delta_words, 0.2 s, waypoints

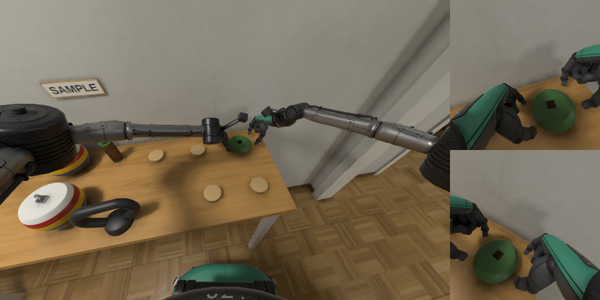R 122 462 489, -32 94 -11, -32 0 95, 33, tips 15 14 125, 15 79 125, 6 43 74, -10 40 66, -21 40 59. L 3 462 447, 32 94 11, 33 0 -94, 33, tips 15 -14 125, 15 -79 126, 6 -44 75, -10 -40 66, -21 -39 60. Base. Head 0 41. Camera 499, 0 75 67, 100 0 0

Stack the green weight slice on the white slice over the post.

R down 15 tipaway 0 close 1t500501500i500500500m500500500r500500500l500500500 L left 1 down 16 tipaway 0 close 1t500501500i500500500m500500500r500500500l500500500 B500500500
